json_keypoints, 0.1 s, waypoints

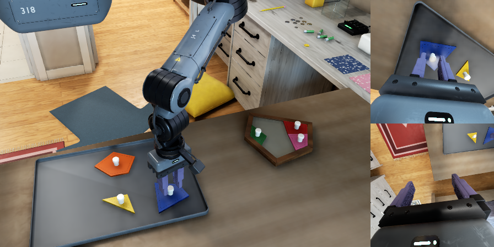R 589 -253 440, 0 0 -100, 0 100 0, 94. L 529 181 41, 0 0 -100, 26 -97 0, 32. Base. Camera 1081 21 717, -73 26 -64, 33 94 1
{"right": {"points": [589.4, -253.2, 559.8, 589.4, -310.3, 439.8, 589.4, -196.3, 439.8]}, "left": {"points": [528.9, 181.5, 161.0, 535.8, 156.0, 41.0, 522.3, 206.4, 40.9]}, "base": [0.0, 0.0, 0.000]}

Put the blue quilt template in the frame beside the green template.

{"left": {"points": [528.7, 181.5, 150.0, 535.8, 156.0, 30.1, 522.3, 206.4, 29.9]}, "base": [0.0, 0.6, 0.000]}
